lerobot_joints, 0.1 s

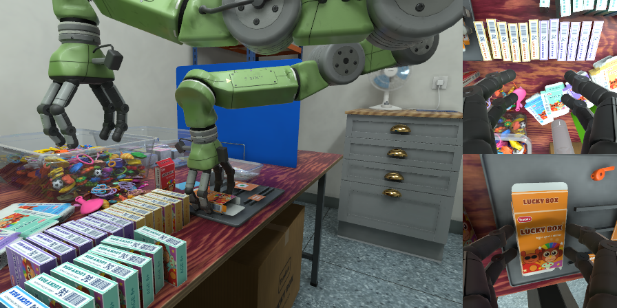R joints -42 21 41 22 134 112 -84, 471 103 30, 0 -21 -98, 0 -98 21, 67, tips 18 -42 147, 18 42 146, -18 42 147, -18 -42 146. L joints 17 10 67 34 56 -143 -50, 562 344 199, 0 0 -100, -1 100 0, 64, tips 19 40 147, 18 -40 147, -18 -40 147, -18 40 146. Torso joints 662. Base. Camera 98 622 269, 52 -83 -20, -85 -53 1
{"right_j1.pos": -42.2, "right_j2.pos": 20.6, "right_j3.pos": 41.5, "right_j4.pos": 22.0, "right_j5.pos": 134.2, "right_j6.pos": 112.5, "right_j7.pos": -84.3, "right_grip.pos": 54, "right_thumb_x.pos": 18.2, "right_thumb_y.pos": -41.8, "right_thumb_z.pos": 146.8, "right_index_x.pos": 18.4, "right_index_y.pos": 41.7, "right_index_z.pos": 146.4, "right_middle_x.pos": -18.4, "right_middle_y.pos": 42.1, "right_middle_z.pos": 146.5, "right_ring_x.pos": -18.4, "right_ring_y.pos": -41.9, "right_ring_z.pos": 146.3, "left_j1.pos": 16.9, "left_j2.pos": 10.1, "left_j3.pos": 66.6, "left_j4.pos": 33.8, "left_j5.pos": 56.3, "left_j6.pos": -142.7, "left_j7.pos": -50.4, "left_grip.pos": 50, "left_thumb_x.pos": 18.8, "left_thumb_y.pos": 39.7, "left_thumb_z.pos": 146.8, "left_index_x.pos": 18.4, "left_index_y.pos": -39.9, "left_index_z.pos": 146.6, "left_middle_x.pos": -18.4, "left_middle_y.pos": -39.6, "left_middle_z.pos": 146.5, "left_ring_x.pos": -18.4, "left_ring_y.pos": 39.7, "left_ring_z.pos": 146.4, "t1.pos": 662.4, "forward.pos": 0.0, "left.pos": 0.0, "turn_left.pos": 0.0}

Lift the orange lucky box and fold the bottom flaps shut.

{"right_j1.pos": -41.8, "right_j2.pos": 19.4, "right_j3.pos": 42.3, "right_j4.pos": 22.8, "right_j5.pos": 134.9, "right_j6.pos": 112.3, "right_j7.pos": -84.6, "right_grip.pos": 54, "right_thumb_x.pos": 18.2, "right_thumb_y.pos": -41.3, "right_thumb_z.pos": 146.7, "right_index_x.pos": 18.4, "right_index_y.pos": 41.4, "right_index_z.pos": 146.4, "right_middle_x.pos": -18.4, "right_middle_y.pos": 42.7, "right_middle_z.pos": 146.4, "right_ring_x.pos": -18.4, "right_ring_y.pos": -42.6, "right_ring_z.pos": 146.3, "left_j1.pos": 16.9, "left_j2.pos": 10.1, "left_j3.pos": 66.6, "left_j4.pos": 33.8, "left_j5.pos": 56.3, "left_j6.pos": -142.7, "left_j7.pos": -50.4, "left_grip.pos": 51, "left_thumb_x.pos": 18.8, "left_thumb_y.pos": 39.9, "left_thumb_z.pos": 146.8, "left_index_x.pos": 18.4, "left_index_y.pos": -40.2, "left_index_z.pos": 146.6, "left_middle_x.pos": -18.4, "left_middle_y.pos": -39.9, "left_middle_z.pos": 146.5, "left_ring_x.pos": -18.4, "left_ring_y.pos": 40.0, "left_ring_z.pos": 146.5, "t1.pos": 662.4, "forward.pos": -0.1, "left.pos": 0.0, "turn_left.pos": 0.0}
